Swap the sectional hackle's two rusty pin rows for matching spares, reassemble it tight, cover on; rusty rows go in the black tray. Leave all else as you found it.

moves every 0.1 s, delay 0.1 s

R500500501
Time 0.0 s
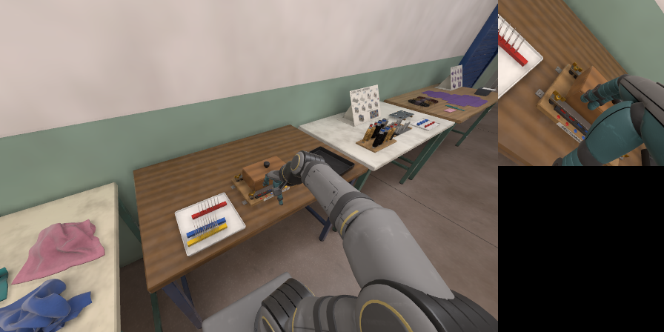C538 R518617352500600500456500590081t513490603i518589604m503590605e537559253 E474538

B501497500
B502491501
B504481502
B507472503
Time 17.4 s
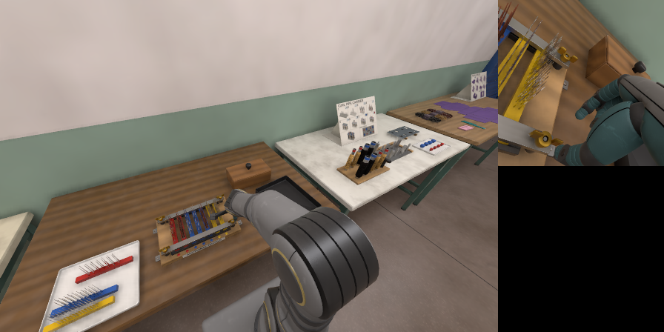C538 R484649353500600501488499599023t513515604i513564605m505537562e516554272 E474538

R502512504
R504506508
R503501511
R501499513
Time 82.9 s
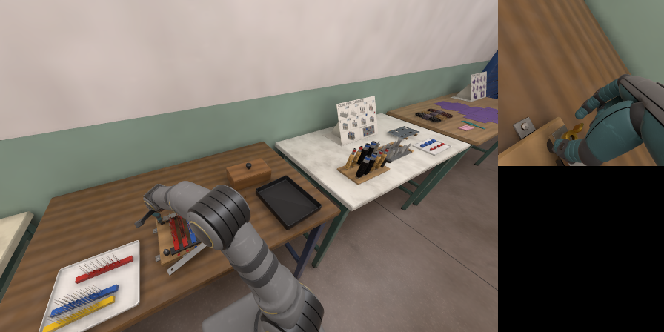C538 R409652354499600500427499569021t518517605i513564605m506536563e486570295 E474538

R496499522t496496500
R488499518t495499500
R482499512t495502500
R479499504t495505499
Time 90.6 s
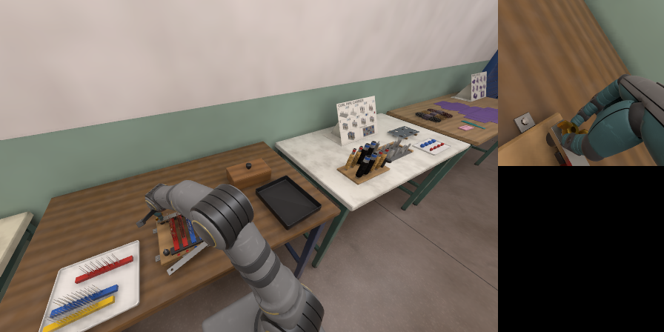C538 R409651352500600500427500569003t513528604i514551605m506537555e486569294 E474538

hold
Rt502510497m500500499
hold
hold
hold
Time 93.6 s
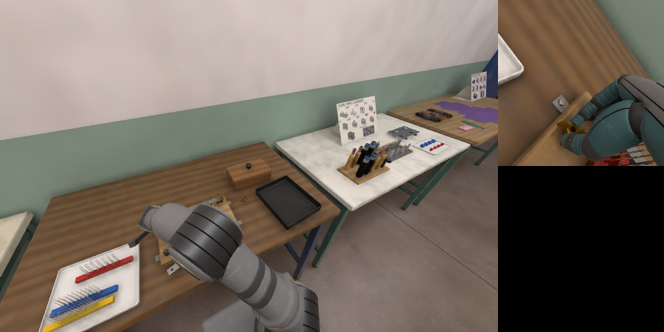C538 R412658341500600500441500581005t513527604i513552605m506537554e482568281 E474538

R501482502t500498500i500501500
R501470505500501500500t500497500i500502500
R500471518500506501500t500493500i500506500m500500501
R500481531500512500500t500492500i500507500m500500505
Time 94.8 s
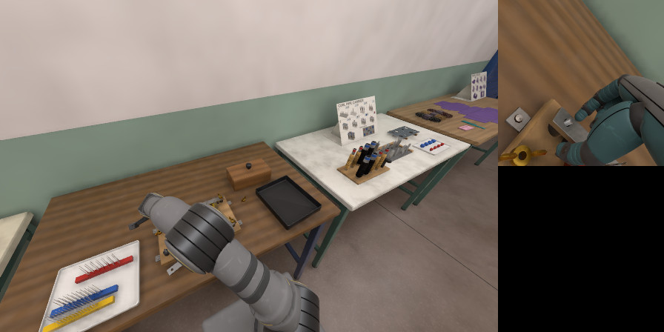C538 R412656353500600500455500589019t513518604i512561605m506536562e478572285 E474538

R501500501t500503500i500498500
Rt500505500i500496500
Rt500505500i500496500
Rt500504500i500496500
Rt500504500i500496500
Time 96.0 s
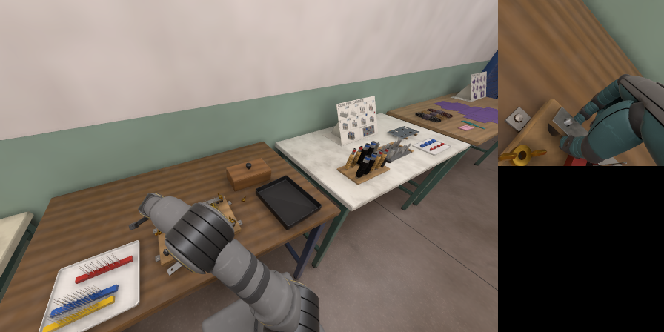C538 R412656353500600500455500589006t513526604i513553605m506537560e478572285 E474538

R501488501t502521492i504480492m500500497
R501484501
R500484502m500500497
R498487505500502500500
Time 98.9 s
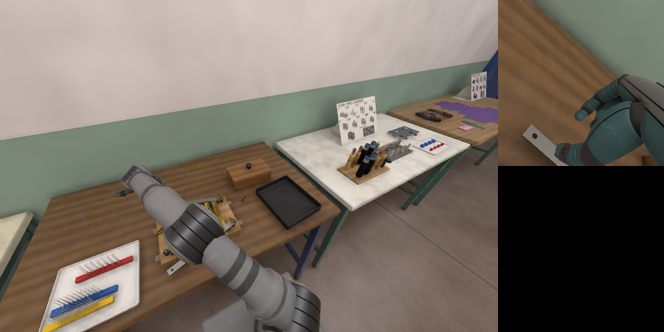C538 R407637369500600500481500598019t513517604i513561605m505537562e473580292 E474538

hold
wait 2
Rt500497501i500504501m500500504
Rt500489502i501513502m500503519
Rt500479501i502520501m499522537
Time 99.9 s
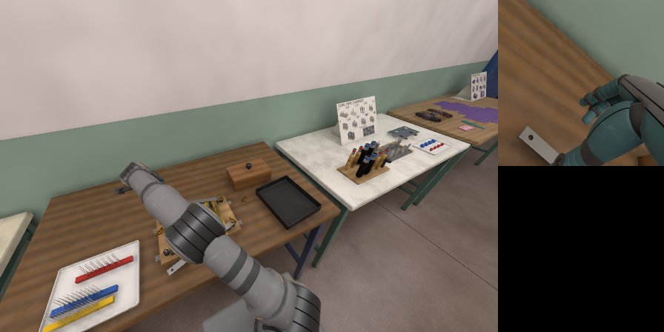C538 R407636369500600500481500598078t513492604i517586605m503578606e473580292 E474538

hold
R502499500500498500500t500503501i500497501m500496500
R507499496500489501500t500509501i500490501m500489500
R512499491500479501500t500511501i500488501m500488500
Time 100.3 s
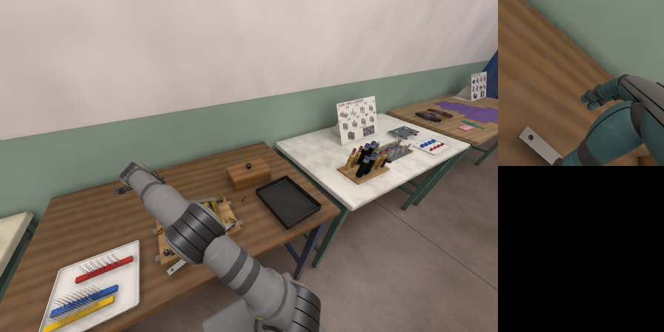C538 R407636369500600500479500598081t513491604i518587605m503586605e474578292 E474538

R516499486501470502500t500512500i500489500m500488500
R517498484501467502500t500511500i500490500m500488500
R517498484501467502500t500512500i500490500m500488500
R517498484500467502500t500513500i500490500m500488500
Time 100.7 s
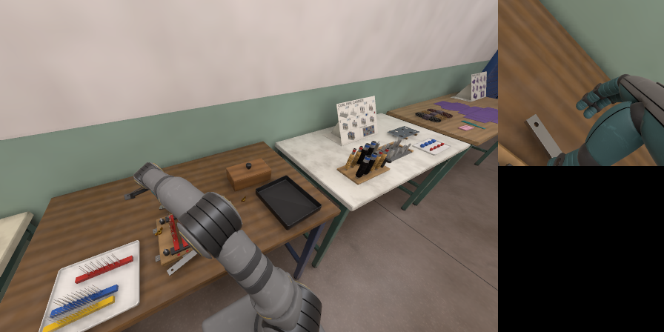C538 R412636364498600501448498585053t513505605i517572606m503570605e486568292 E474538

R517498485500467501500t500511500i500490500m500488500
R517498485500467501500t500510500i500488500m500489500
R516497485501467502500t500510500i500494500m500494500
R516498485500466502500t500503500i500493500m500496500
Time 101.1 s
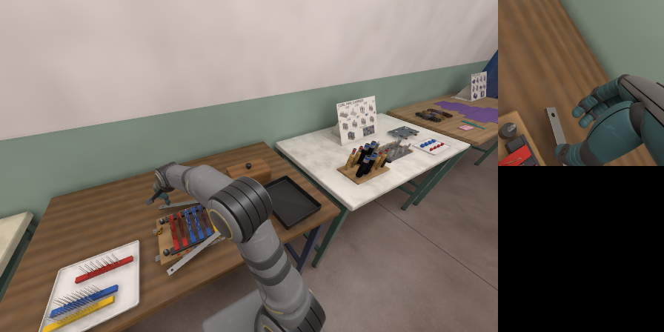C538 R417636359496600501420497559026t513519605i517559606m503556606e498564296 E474538

R517498485500466502500t500504500
R517498485500466502500t500502499i500496499m500498499
R517498485500466502500t501510497i500493497m500496498
R516498485500466502500t500501500i500499500m500499500
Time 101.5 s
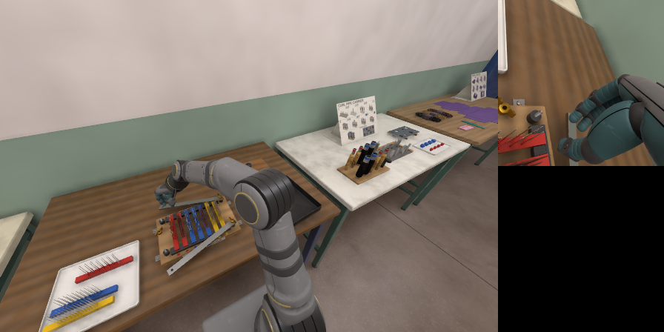C538 R422635353494600500403494524017t513524604i517553605m504553605e507564301 E474538

R516498485500467502500t500507498i500496499m500498499
R516498486500467502500t501512496i500492498m500496499
R516498486500467502500t500498501i500502501m500502501
R515500487500468501500m500503501
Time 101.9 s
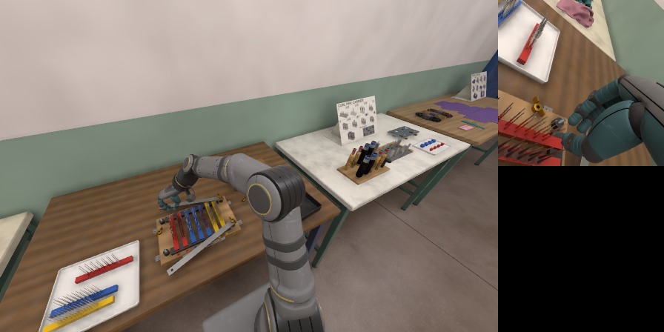C538 R428634348492600498402492484002t514533602i517547603m504550604e511565305 E474538

R512506489500474501500
R509512492500482500500i500503500
R506518495500490500500
R503520498500496500500
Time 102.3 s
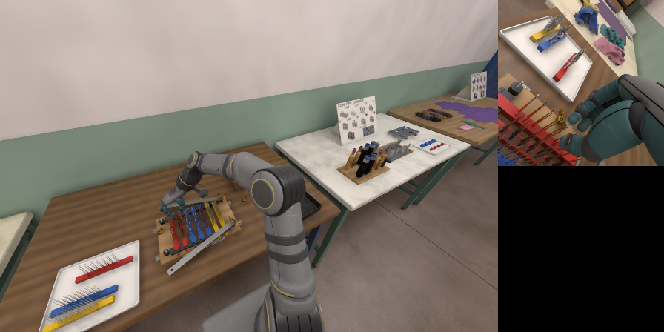C538 R432637344492600496410491456015t513525604i517553605m503554605e511568309 E474538

R501520499
R501517500
R501511500
hold
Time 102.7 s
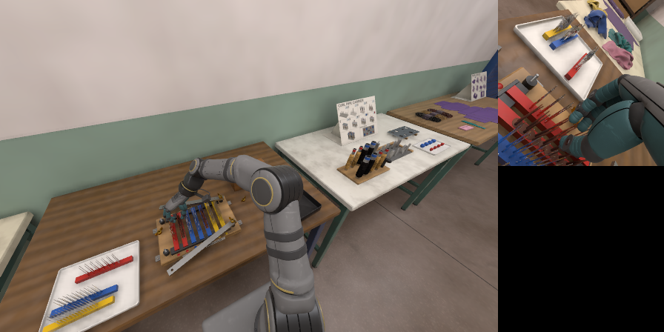C538 R432643343492600496411491455016t513525605i518554605m504554605e511570311 E474538

hold
hold
Rt500506500i500496500m500496500
hold
Ri500495500
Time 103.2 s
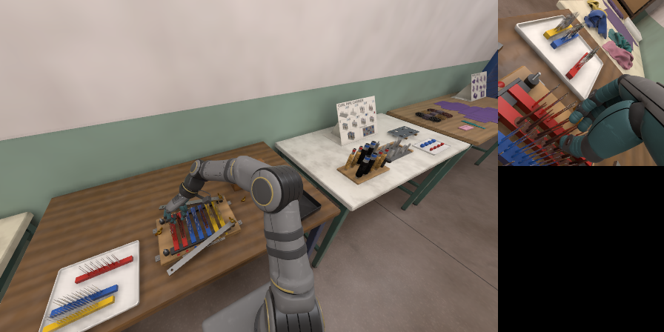C538 R432643343491600496411490455012t513527605i517552605m503552605e511570311 E474538

Rt500505500i500495500m500496501
Rt499500500i500497500
Ri500501500m500496501
Rt500506498i500496499m500500499
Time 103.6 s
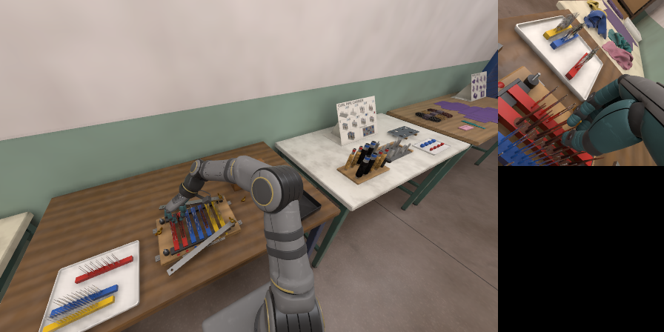C538 R432643343491600496411490455007t513529605i518549606m503549606e511570311 E474538

Rt501513496i500493498m500499499
Rt502517494i500490496m500498498
Rt502515495m500496498
R500498501i499490496
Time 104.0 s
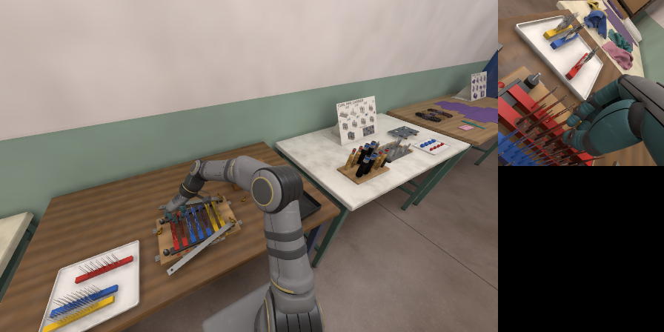C538 R432643343491600496411490455004t513532604i519548605m503549605e511570311 E474538

R500488501
R500473501
R500457501
R501448501
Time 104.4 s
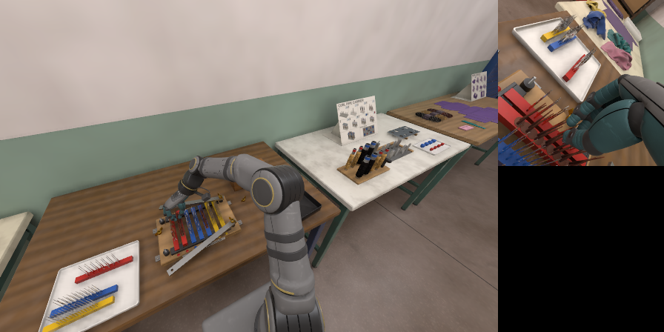C538 R432636343492600496411491455004t513532605i518548605m503549605e512568309 E474538

R502445501
R512451505500502500500
R528464511500504500500
R544480519500507500500
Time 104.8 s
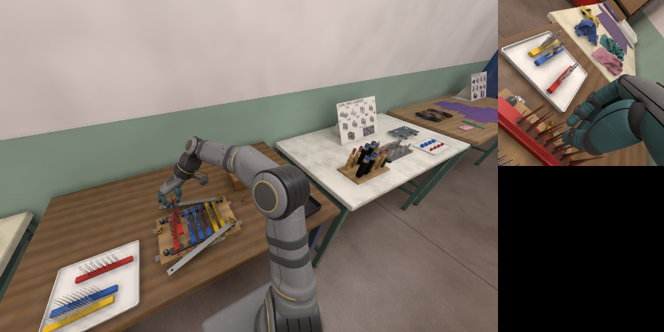C538 R436619345492600497410491456004t513532605i518548605m503549605e513564303 E474538

R555492523499508500500
R560499525500508500500
R562501526500508500500
R562502526500509500500
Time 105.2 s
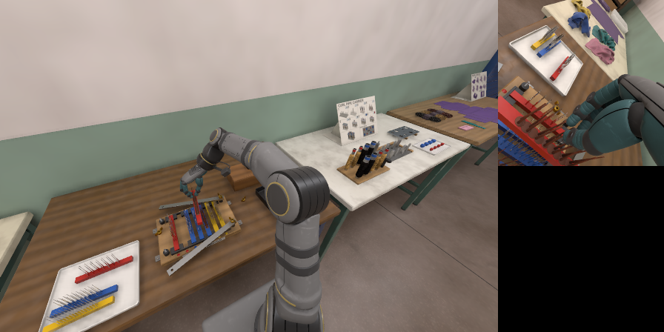C538 R455618353491600497407491465004t513532605i518548605m503549605e519561299 E474538

R561501526499509499500
R561502525499509499500
R561501526500509499500
R562502526500509500500
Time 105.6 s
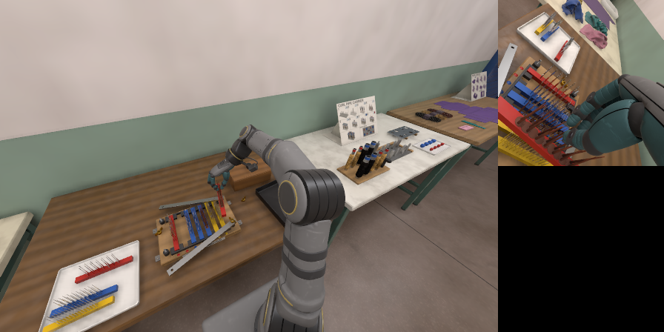C538 R476618362491600498403491476004t513532605i518548605m503549605e524561298 E474538

R562501526500509500500
R561502526500509500500
R561502526500509500500
R561502525500509499500
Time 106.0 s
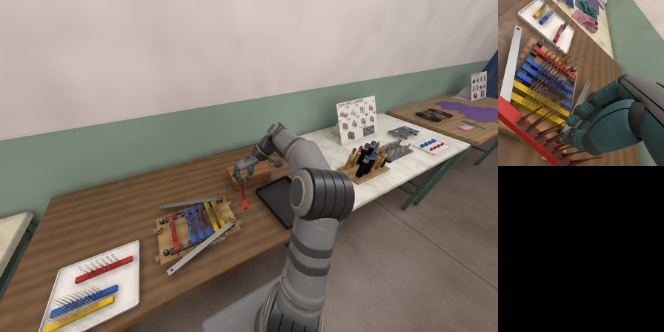C538 R497619371491600499401490486004t513532605i518548605m503549605e530563301 E474538

R561501525500509499500
R561501526500509499500
R561501526500508500500
R559505525500508500500
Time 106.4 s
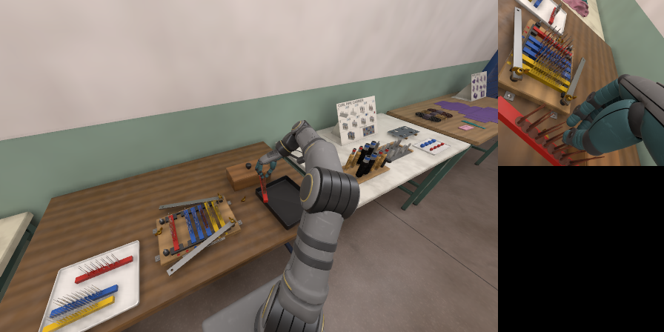C538 R518620380491600499400491497004t513532605i518548605m503549605e537569307 E474538

R555509523500508500500
R543521518500507500500
R527535511
R511544505
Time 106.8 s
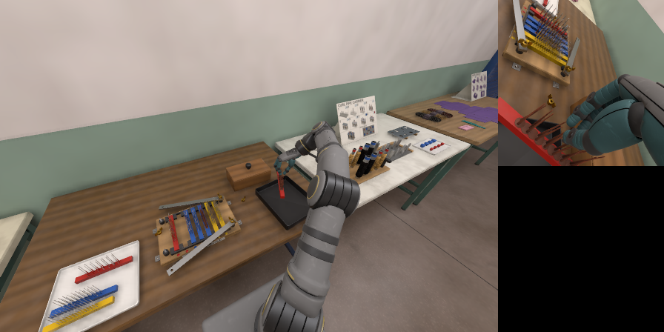C539 R534626386490600500401490505004t513532605i518548605m503549605e543577313 E474538

R503543501
R500533500
hold
R499506500
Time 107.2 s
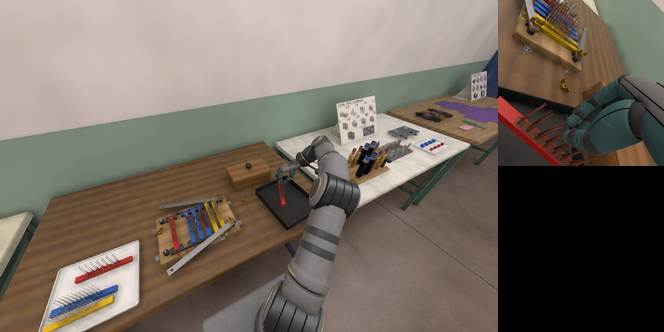C539 R535639387490600500401490505004t513532605i518548605m503549605e545580315 E474538

hold
hold
hold
hold
R499508500501500499500
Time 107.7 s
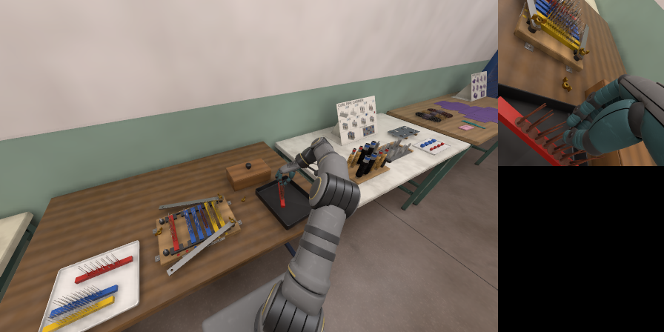C539 R535639387491600500401491505004t513532605i518548605m503549605e545580315 E474538

R499516500
R500520500
R500518500
R500515499
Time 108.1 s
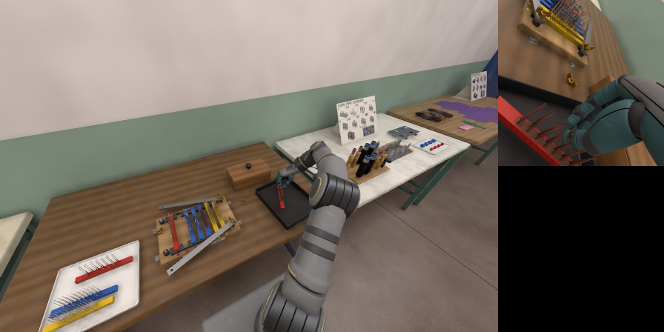C539 R535644387491600501400491505004t513532605i518548605m503549605e545581315 E474538

R499513499
R500509500
hold
hold
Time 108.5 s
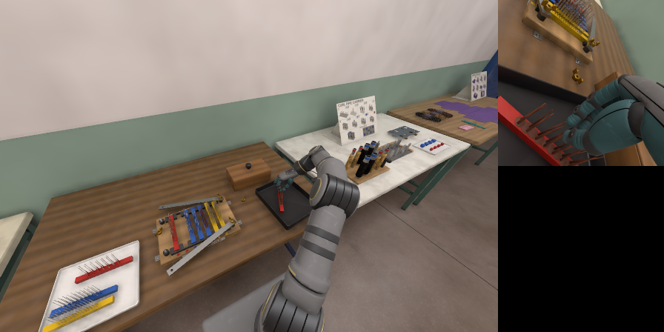C538 R535648387491600501400491505004t513532605i518548605m503549605e546581316 E474538

hold
Rt501507498i499495498m500498499
R500499500t500499500i500499500m500499500
Ri500501500m500501500
R499496500t500499500i500502500m500502500
R497481500t500499500i500503500m500503500
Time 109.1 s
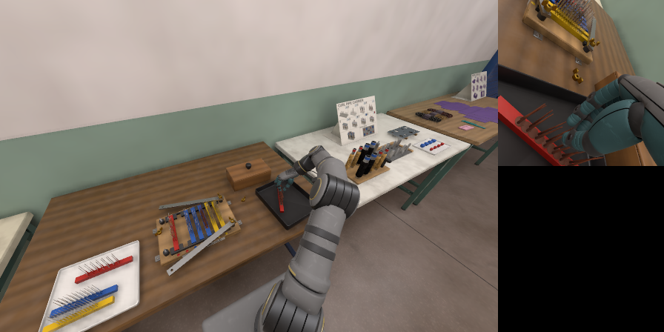C539 R535648387491600501400491505008t513530605i518550606m503551605e546581316 E474538

R493466497500501500500t500498500i500503500m500503500
R476465489500505500500t500493500i500505500m500506500
R456476479500509501500m500504500
R439489470500512501500
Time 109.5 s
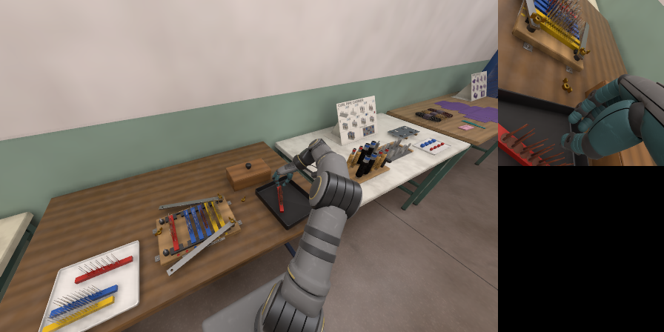C539 R528638384491600502401491510018t513525605i518555606m503556605e542573310 E474538

R431495466500514500500
R429498464500514500500
R428499464499514500500
R428499464499514500500
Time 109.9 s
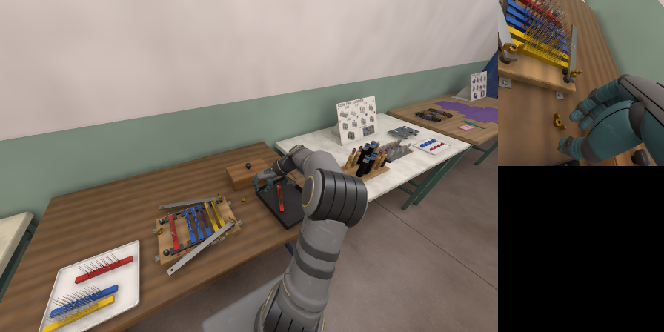C538 R504636372492600503404491526020t513523605i518556606m503556605e531560295 E474538

R428499464499514500500
R428499464500514500500
R428499464500514501500
R428499465500514501500
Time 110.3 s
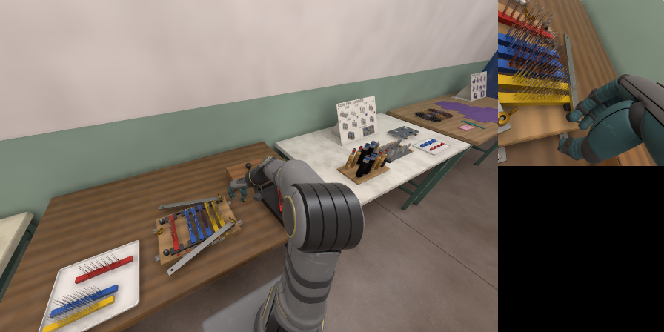C538 R479636360493600504410492542020t513523605i518556606m503556605e519555281 E474538

R429499465500515500500
R429499465500515500500
R431499466500514500500
R440499471500512501500
